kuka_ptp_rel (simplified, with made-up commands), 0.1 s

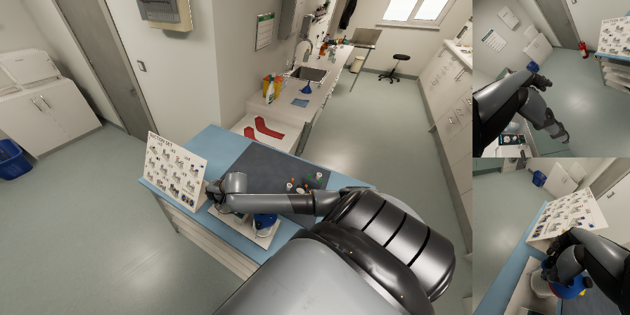R joints 0 53 -39 116 14 -50 44, 481 -227 165, -1 -2 -100, 98 20 -1, 33, tips 16 22 124, 26 72 125, 6 71 125, -13 40 63. L joints -24 71 65 127 90 -97 16, 370 482 601, 0 0 -100, -100 0 0, 96, tips 17 13 122, 29 -106 123, 6 -107 125, -18 -107 121. Torso joints 927. Base. Head -38 45. Camera 114 -50 825, 56 -44 -71, -62 -79 0

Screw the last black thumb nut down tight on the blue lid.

R: PTP_REL {A1 5.51, A2 4.80, A3 -4.64, A4 -0.69, A5 11.52, A6 5.07, A7 -11.97}
R: GRIP(32.3)
L: PTP_REL {A1 -0.01, A2 -0.03, A3 -0.03, A4 -0.10, A5 -0.02, A6 0.03, A7 -0.12}
